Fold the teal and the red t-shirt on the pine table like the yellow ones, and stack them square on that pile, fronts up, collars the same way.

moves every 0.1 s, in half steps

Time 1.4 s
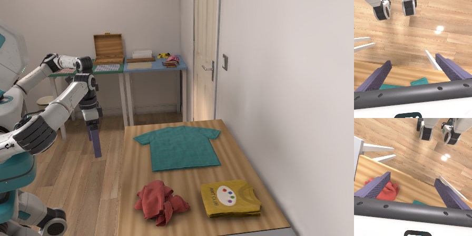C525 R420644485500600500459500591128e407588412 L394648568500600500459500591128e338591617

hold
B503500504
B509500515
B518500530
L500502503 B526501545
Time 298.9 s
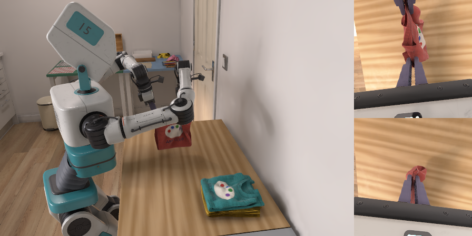C525 R512652568503600509514508401009e505608490 L477652563527596511515507401009e427591624

R503474486503502503500 L504474487
R504476487e500482483 L503474489503500500500
R504478490501500501500e498478487 L501478490503500500500
R503480491501500501500e498482490 L503480491
R503488494e498488493 L501488496501500501500
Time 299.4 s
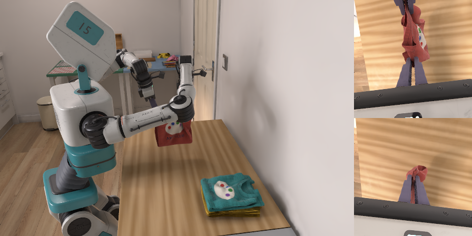C525 R512646565502599511513510401009e505603486 L477645560526596513515510402009e429587619

Re499494496
hold
L500500500
hold
hold
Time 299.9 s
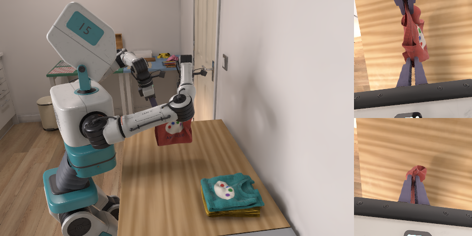C525 R513645564502599511513511401009e505602486 L477645560525596514515510402009e429587619

hold
hold
hold
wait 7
R503496494500506500500 L504498501500506500500
R507494487501510499500 L510494501500510500500
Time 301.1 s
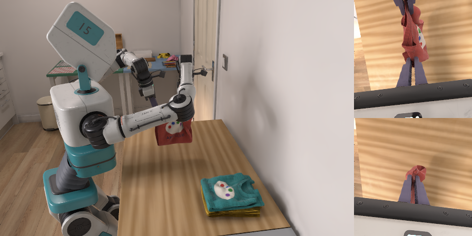C525 R513645563502599511511511401009e505602486 L478645560526596513512510401009e429587619

R511492483501512496500 L513492501501512499500
R511492483501514496500 L513492498501514499500
R512492481500516494500 L514492500501516499500
R514492480500518494500 L517492500500518497500
R515490479500518494500 L518490498500518497500
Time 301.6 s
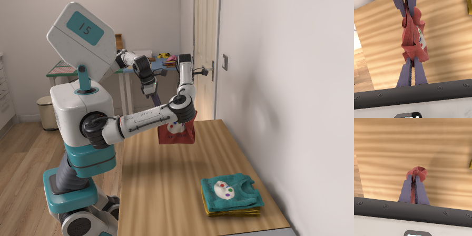C525 R516643558509599511497511401009e505601481 L482642560529595510498511401009e429588620

R515490479500520494500 L518490498500518497500
R514490477500520494500 L517490500501518499500
R514490477500518494500e497484477 L518490501501518499500
R515490479500518494500e493472479 L517490500500518497500
R514490480500518494500 L517492500500518497500
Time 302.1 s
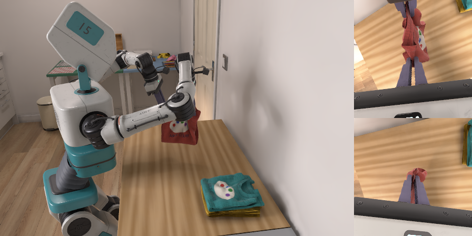C525 R520640552516598508480512403009e505597476 L487640560532595505482511402009e429589620

R512492481500518494500 L516492501500516497500
R512492481500516494500 L514492500499514499500
R511492483499514496500 L511492500500514500500
R508494486497512497500 L510494498501512499500
hold
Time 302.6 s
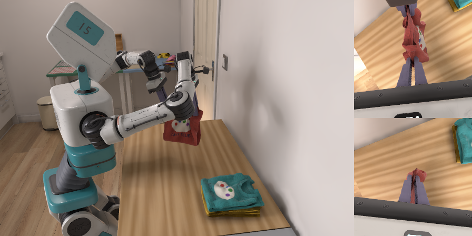C525 R523638548521598505468512406009e504595473 L490638560533594501470512405009e429590621

L503500500500502500500
R500500500
hold
hold
B500500494
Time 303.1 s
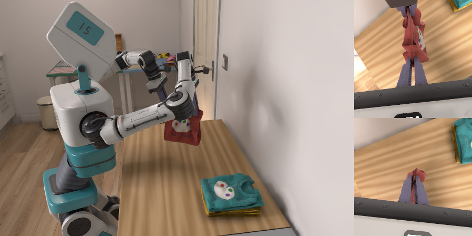C525 R523638548521598505468511406009e504595473 L491638560533594501470512405009e429591621

B500500482
B500500469
R501500496501502499500 B500500456
L500498497 B500500446
B500500437
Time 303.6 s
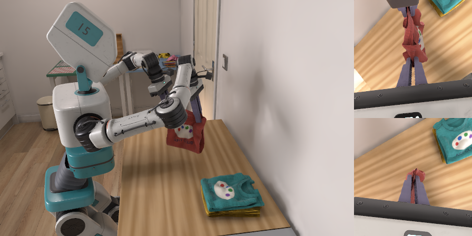C525 R526638527522597502454512412009e497595458 L495638544533594496456512411009e442591615

B500500431
B500500427
R499498499 B500500425
B500500427
B500500431
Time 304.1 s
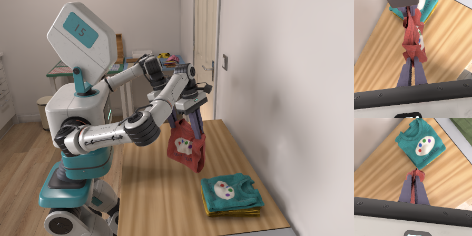C525 R522638489522597496432512428009e476595431 L498638514530594487433512427008e466590597

L500500500 B500500437
R501500501 B500500446
B500500457
L500500503 B500500469
R500500503 B500500482
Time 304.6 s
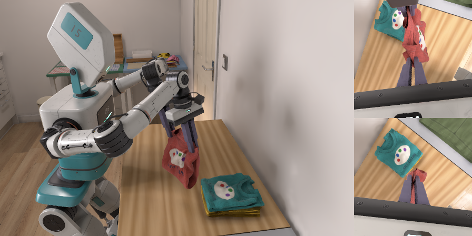C525 R515638467521597492420512441009e458595417 L495638496528594482422512439008e479590582

hold
R500500503499500501500 L500500503
hold
hold
hold
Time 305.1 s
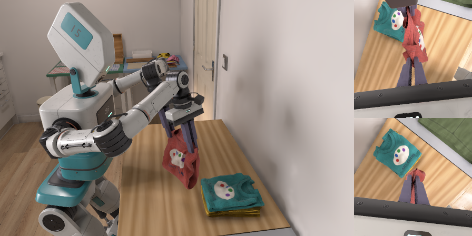C525 R515638468520598492420511441009e457595417 L495638496528594482421512439008e480591581

R504500496500504500500 L508500497500504500500
R508500491501506499500 L515500496501506499500
R511502489501508499500 L518502493501508499500
R513502487501510499500 L521502490501508499500
R513500487501510499500 L525500491500510497500
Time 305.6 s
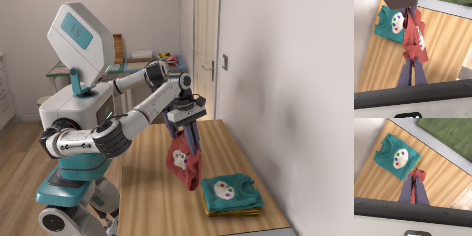C525 R518638465521597491417513446009e457595417 L500638494527594482418513444008e480591580

R514500486500510497500 L527500490500510497500
R515500484500512497500 L527500490500510497500
R515502484501512499500 L528502488501512499500
R517502483501512499500 L529502487501512499500
R517502483500512497500 L531500488500512497500
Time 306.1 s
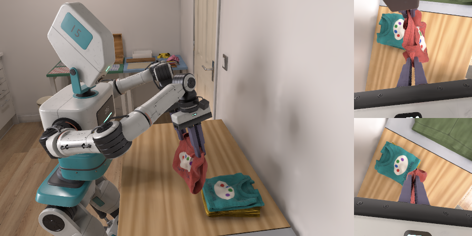C525 R522639460521597490412515455009e457596416 L508639491527594479413515453008e481593577

R515500481500512497500 L531500488500512497500
R517500483500512497500 L531502488500514497500
R518500481501514499500 L532502487500514497500
R518502481501514499500 L532500487500512497500
R518502481500512497500 L531500488500512497500
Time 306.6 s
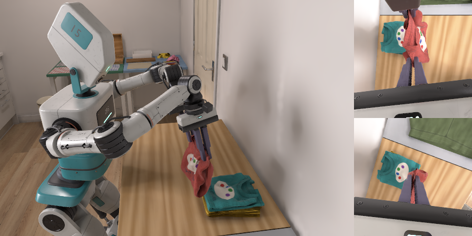C525 R527639455522597488407517466009e457596417 L516639487526594476408517464008e481595574

R517500483500512497500 L528502488500512497500
R515500484500512497500 L530502490500512497500
R515500484500512497500 L530500490500512497500
R515500484501512496500 L528500488500510497500
R514502486500510497500 L527500490500510497500
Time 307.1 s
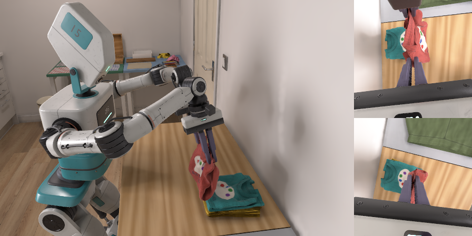C525 R531639451523596486405519476009e458596417 L524639484525593474405519474008e482597570

R514502486501510499500 L524502490501510499500
R513500487501510499500 L522500491501510499500
R511500489500508497500 L521500493500508497500
R510500490499508499500 L517500494500506497500
hold
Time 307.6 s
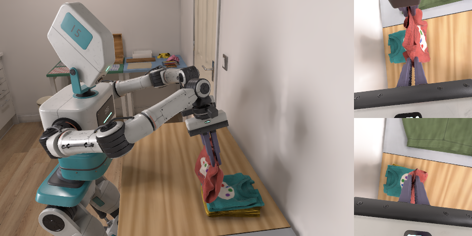C525 R534639448523596484403520484009e459596418 L529639482525593473404520481008e481598566

hold
L500500500
hold
hold
hold
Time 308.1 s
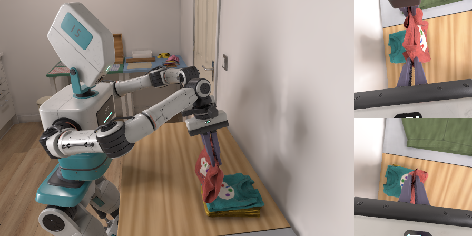C525 R534639448523596484403520484009e459596418 L530639482525593473404520481008e481598565

R500504500 L500506500500502500500
R501510501 L500512500
R501516501 L503514503
R504516501501500499500 L503516503
R504516501 L504516501500500503500
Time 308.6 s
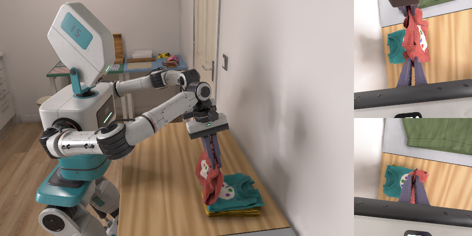C525 R534643448523596484404521484009e459598418 L530643482525593472404520482008e482600566

R506518503 L504518501
R507518501 L506518503
R507518501 L509518503
R510518501 L510518501
R514518503 L513518501
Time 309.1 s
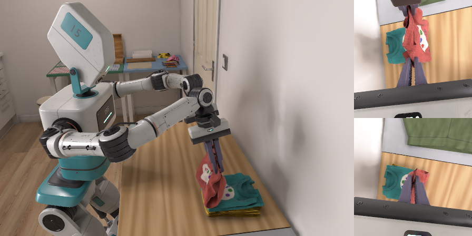C525 R537648448523596484404521484009e460600418 L532648483524593473404519482008e483602566

R516516504 L517516503
R518516504 L518516504
R523516502 L521518504
R523518502 L523518502
R523518502 L523518502
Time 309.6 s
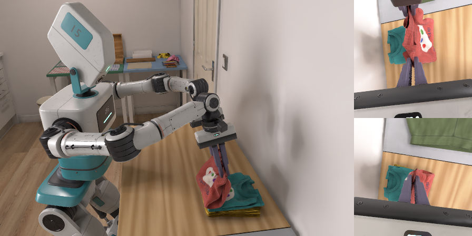C525 R542652449523596484403521484009e463602422 L538652484523593473404519482008e483605565

R520518503 L520518503
R520518503 L520520503
R520520503 L520520503
R520520503 L520518503
R518518504 L518518504
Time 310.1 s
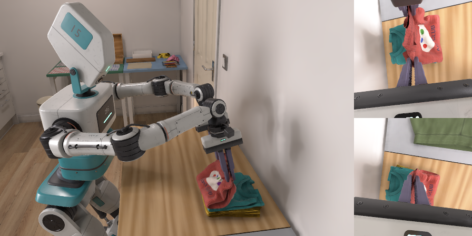C525 R548658450523596484404521484009e466605426 L543658484524593473404519482008e483608562

R517516503 L517518503
R517516503 L516518501
R516516501 L516516501
R516516501 L514514503
R516514501 L514514503
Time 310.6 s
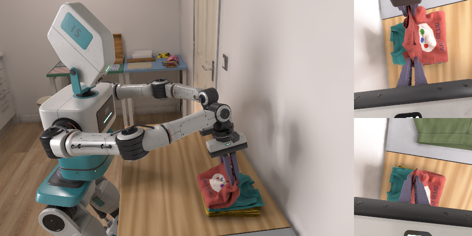C525 R552662450523596484404521484009e468607430 L548662485524593473404519481008e483611560

R511512503 L513512501
R506508503 L507508501
hold
hold
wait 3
R501500499
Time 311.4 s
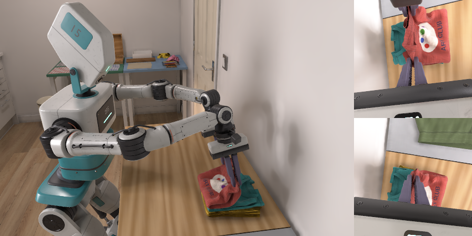C525 R553663451523596484404521484009e469608432 L549664485524593473404519482008e483612558

R506504500 L506504500
R510512501 L511510503500500497500
R514516503 L514516503
R516518504 L514518503
R517520503 L514520503
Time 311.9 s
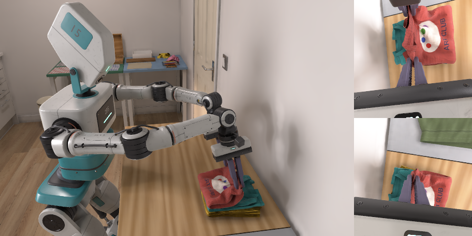C525 R556667451523596484404521484009e470610435 L552667485525593472404520481008e483613557

R516522501 L517520503
R516520501 L517520503500500497500
R516520501 L516520501
R514520503500502497500 L514520503
R513518501 L511518503
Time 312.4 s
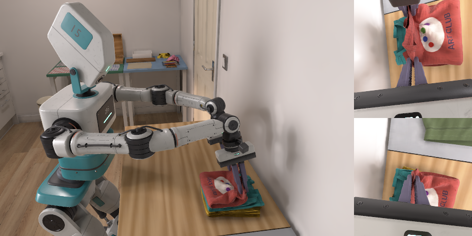C525 R560673452524596484404522484009e472613440 L556673486526593472404521481008e482616553

R510514501 L510516501
R509512503 L508512500501500499500
R504508501 L506508500
hold
hold
hold
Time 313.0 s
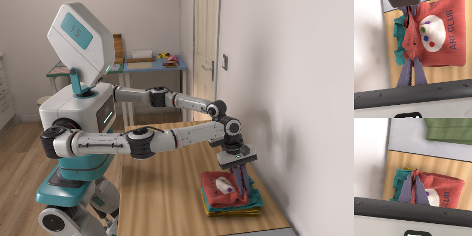C525 R562675452524596484404522484009e473614443 L558675486526593473404522481008e480617550

R500500500500498500510 L499500501500500500510
R500500500500498500507 L499500501500500500508
L500500500
hold
hold
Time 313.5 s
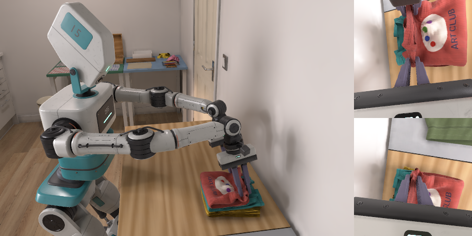C525 R562675452524596484404522483018e473614442 L558675486526593473404522481016e481617551

hold
R500500500500502500506 L499500499500500500506
R503500500501500499500 L501498499
R506500500500500497512 L506498500500498497512
R507498501500500497500 L507498501
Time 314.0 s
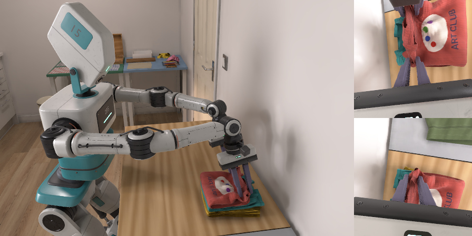C525 R562675452525595485404523484028e473614442 L558675486527592473404522481016e481617550

R507498504501498496507 L509498503500500497519
R507498501501498496500 L507498501500500494500
R507498498501500496506 L506498500500498494506
R507498501 L507498501500498497500
R507498501500500497506 L507498501500498497506
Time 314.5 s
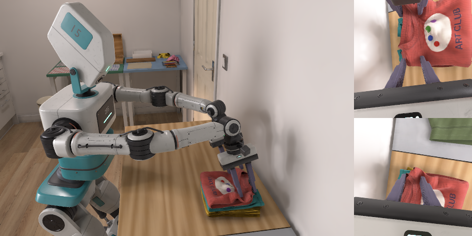C525 R564674452529595485405526483041e473614442 L560674487531591473406526480041e481617552

R507498501500498494500 L508498500501498496500
R507498501500498494507 L509498503501498496507
R507498501501500496500 L506498500501500496500
R507498501501500496506 L507498501501500496506
R507498501 L507498501500498497500
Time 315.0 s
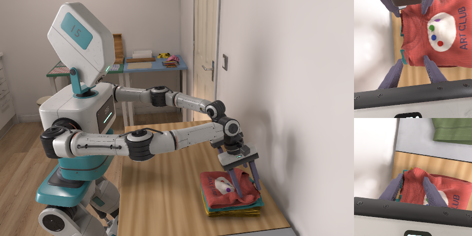C525 R566674452533593486406530483060e472615440 L562674487534590475407530479060e481617552

R507498501500498497500 L507496498500498497500
R507498501501498496500 L507498501501500496500
R506498500501500496500 L507498501500500494500
R506498500500500497500
L503500500
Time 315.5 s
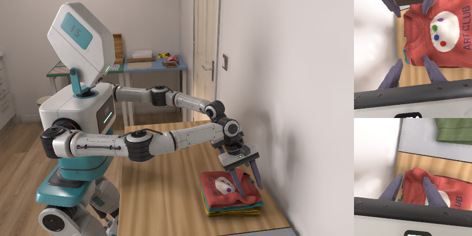C525 R568673453536592487407533482060e472615439 L564673487538589475408533478060e482617553

hold
hold
hold
R497490500 L497490500
R496480499 L496480501
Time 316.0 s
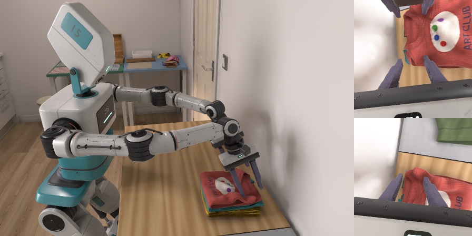C525 R568673453536592487407533482060e472614439 L564673487538589475408533478060e482617553

R494474500 L493472502500498500500
R493474499503500500500 L493474502499498501500
R491472497 L492474503
R490472496504500501503 L492472503499500501503
R489474500506500500500 L490474504496502501500
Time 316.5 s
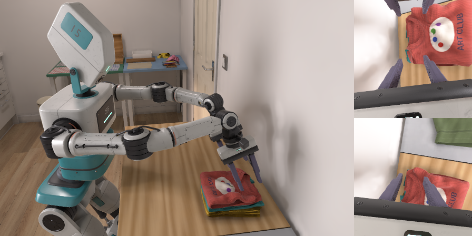C525 R566665452536593489407534483060e471611436 L561665487537589474408532477060e482613556

R486476497506500500506 L487478507496502501506
R484476493507500501500 L485482513494500503500
R483476486510500501512 L483484517492500503508
R481480476516500501500 L481486529486502503500
R478480468518500501509 L477486539482504505509
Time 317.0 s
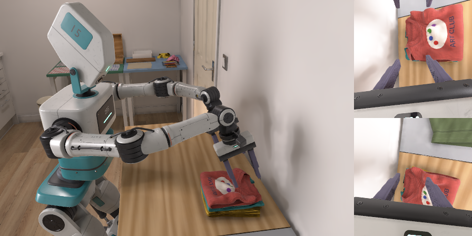C525 R561659449536593497407535486074e467609428 L557660492535588467407528476074e485612570

R478482459520498503500 L474488547480504506500
R477484455523498502508 L473490551477504506509
R477492455523500502500 L473494551477506506500
R478496457521500501507 L475496548479506505507
R478500459520500503500 L475502546480506506500
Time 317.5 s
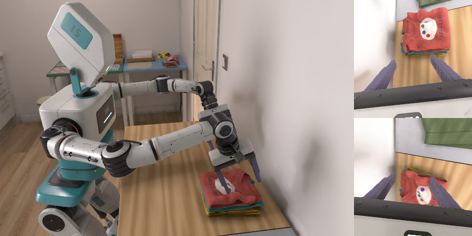C525 R555655438535592516407536492098e460611414 L550657505530581449405519475099e484617597

R480502461520500503507 L479508544480506506506
R480502464520500503500 L481514543482506505500
R480504464517500503506 L481516543482504505506
R481506465516500501500 L481518540482504505500
R482508466516500501505 L482522538483506503505
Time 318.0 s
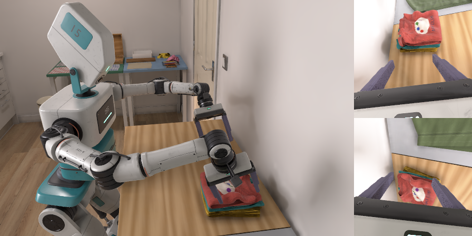C525 R549656428533589532407536499111e454614406 L545661517524571434403511476111e477627614

R482510466516502501500 L485524536484506502500
R485510469514502503504 L488522533486506503504
R487510471513500501500 L488522530486506503500
R488510475511500503500 L491520527487504502500
R493506485507500501500 L493514516493502502500
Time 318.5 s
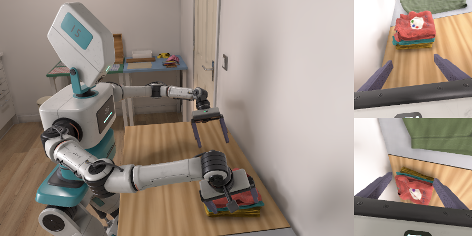C525 R545659419532584543406534504120e451618403 L542667526519562424402506480120e470636624

L497504506
hold
hold
L514500494501498499480
L528500485501498499463
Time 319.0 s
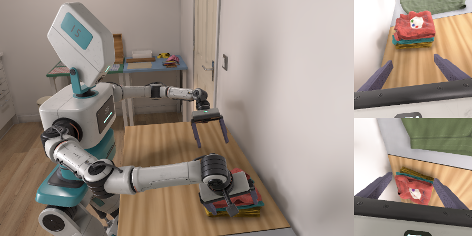C525 R545659419532584544406534504120e451618403 L542667526520562424402506480120e470636623

L535500481504498499500
L536500480504496499460
L538500475504496496478
L541500472504496496480
L542500468506496497500
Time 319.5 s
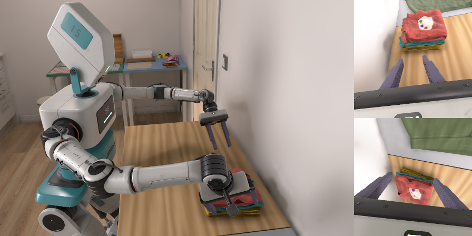C525 R545659419532584544406534504120e451618403 L553668520523564426403509478047e477635613

L540500464506496497483
L538502461506496497500
L536500460504496499483
L535500458503496497500
L530504457504496496488
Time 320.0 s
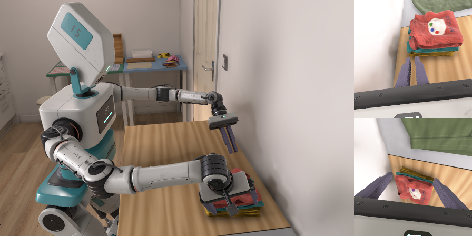C525 R545659419532584544406534504120e451618403 L563668509526566430404511475013e483632598

L528506454506496497500
L525506454
L523508456504498499500
L521508459
L515508462503498497500
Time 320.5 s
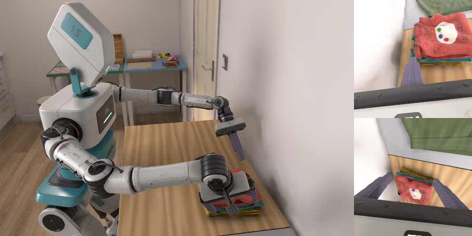C525 R545659419532584544406534504120e451618403 L569670497528569433404514474000e486629581

L512508467
L508504480
hold
hold
hold
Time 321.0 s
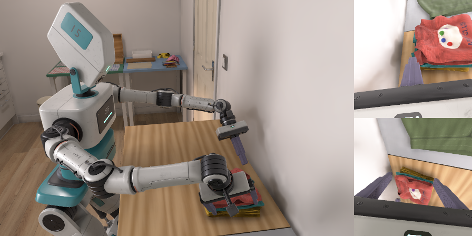C525 R545659419532584544406534504120e451618403 L571671492529569434405515473000e486628574

L498502490501500501500
L500504480
L498504473
L500506475
L501510479
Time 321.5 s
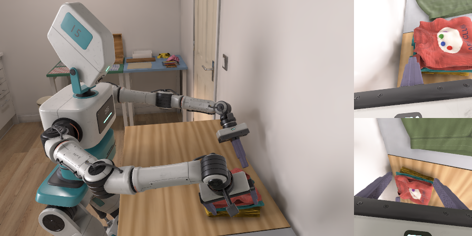C525 R545659419532584544406534504120e451618403 L570672488529569434405514474000e485628568

L501512482500498500500
L501516487
L501520493
L501524496
L501528496
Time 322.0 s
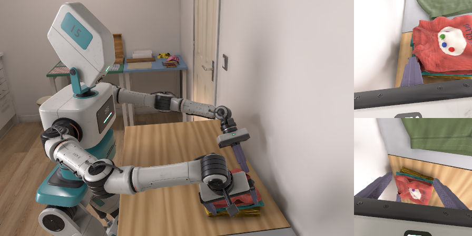C525 R545659419532584544406534504120e451618403 L570676484529569434405514473000e484629564

L501526499
L503522500
L506520500501500499500
L506518500501498499500
L507512501500498497500
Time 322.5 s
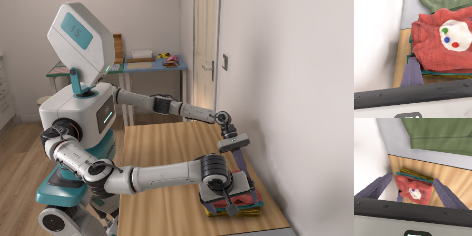C525 R545659419532584544406534504120e451618403 L571682484530570435405515472000e483631560

L509506503500498497500
L510504501500496497500
L510502501500496497500
L509502503501496496500
L510502501
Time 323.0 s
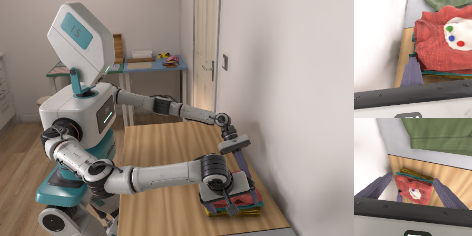C525 R545659419532584544406534504120e451618403 L574683484534568436406518470000e483632560

L510502501501498499500
L508500500500498497500
L508500500500496497500
L509502503500496497500
L504500499
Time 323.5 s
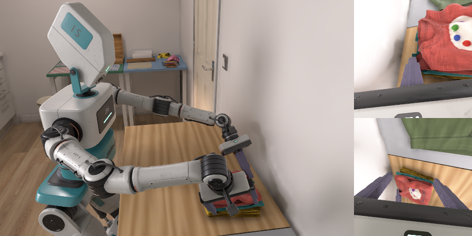C525 R545659419532584544406534504120e451618403 L576683485537568437408520467000e482631558

hold
hold
L500498500
L500490500
L500482503
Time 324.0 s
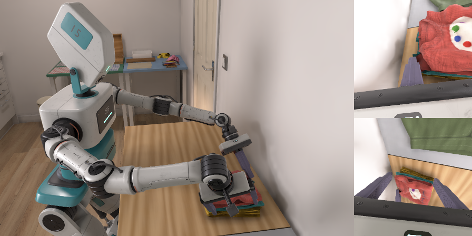C525 R545659419532584544406534504120e451618403 L576682485537568437408520467000e483631558

L499478504
L499476507
L499472507
L497468511501502499510
L493466516500502500506
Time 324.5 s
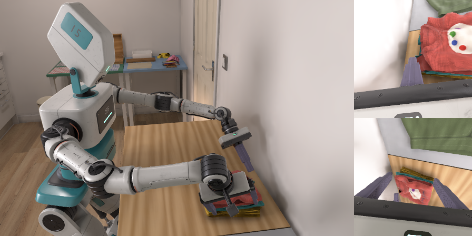C525 R545659419532584544406534504120e451618403 L576675487537568437408521468000e484629565

L489464526499500501512
L479460536499502501500
L470456546499504501514
L463458556499504504500
L457464559497504506515
